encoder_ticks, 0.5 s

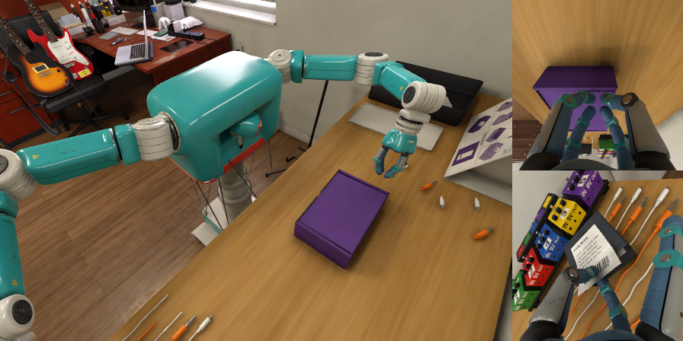R joints 107 127 -124 94 -77 19 -2, 410 -738 95, 76 -24 -61, -58 17 -79, 0, tips 0 -8 123, 95 0 109, 0 4 123, -95 0 109. L joints 89 47 -61 78 -77 85 98, 560 134 128, 2 -35 -94, 67 70 -25, 14, tips 0 14 123, 13 0 123, 0 -13 123, -14 0 123. Torso joints 311. Base. Camera 642 -446 672, -50 47 -73, 73 68 -6
3263,3488,637,3115,1173,2269,2024,0,0,-8,123,95,0,109,0,4,123,-95,0,109,3062,2587,1358,2930,1173,3018,3159,14,0,14,123,13,0,123,0,-13,123,-14,0,123,311,0,0,2048

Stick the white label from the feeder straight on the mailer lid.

3286,3536,788,3123,1145,2444,2036,0,0,22,94,89,0,115,0,-35,76,-89,0,114,3061,2587,1358,2930,1173,3018,3159,14,0,13,122,14,0,123,0,-14,123,-14,0,123,312,0,0,2048
